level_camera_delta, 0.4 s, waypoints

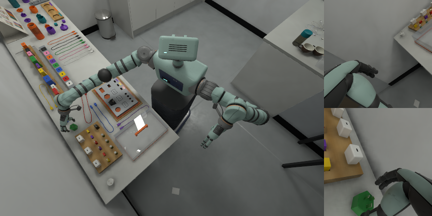R -547 962 324, 0 100 0, -33 0 -94, 60, tips 12 3 105, 20 76 106, 5 75 106. L 272 713 192, 0 100 0, 59 0 81, 81, tips 13 10 103, 18 -89 104, 3 -90 105. Base. Camera 1019, 5 90 44, 100 -6 0

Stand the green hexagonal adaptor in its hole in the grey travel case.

R501532501500501499488t500506500i500494500m500492500 L500500500 B500500500
